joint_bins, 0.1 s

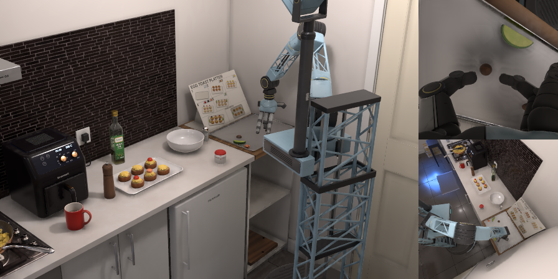R joints 32 52 23 98 -32 36 -123, 725 -178 38, 0 0 -100, -67 74 0, 44, tips 0 -35 158, 30 124 157, 0 32 160, -30 125 157. Torso joints 653. Camera -1778 1578 1354, 80 -43 -42, -48 -88 0

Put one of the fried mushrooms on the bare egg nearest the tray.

128 129 128 128 128 128 128 73 128 128 128 128 128 128 128 128 128 128 128 128 128
